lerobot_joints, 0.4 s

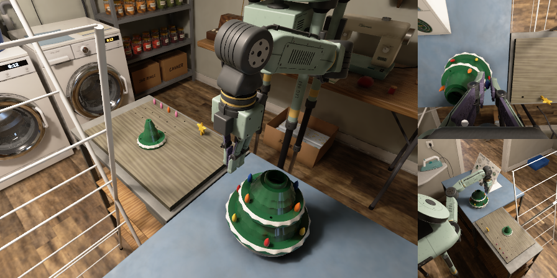R joints -64 109 78 73 -106 -106 -9, 746 237 214, 0 -1 -100, -9 -100 1, 11. Torso joints 604. Base. Camera 1077 446 591, -59 -49 -63, -64 77 1
{"j1.pos": -63.9, "j2.pos": 109.5, "j3.pos": 78.2, "j4.pos": 73.4, "j5.pos": -106.4, "j6.pos": -106.2, "j7.pos": -8.7, "grip.pos": 9, "t1.pos": 604.4, "forward.pos": 0.0, "left.pos": 0.0, "turn_left.pos": 0.0}

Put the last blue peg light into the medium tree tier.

{"j1.pos": -62.7, "j2.pos": 107.9, "j3.pos": 82.5, "j4.pos": 57.7, "j5.pos": -101.6, "j6.pos": -105.5, "j7.pos": 1.7, "grip.pos": 6, "t1.pos": 604.2, "forward.pos": 0.0, "left.pos": -0.1, "turn_left.pos": 0.0}
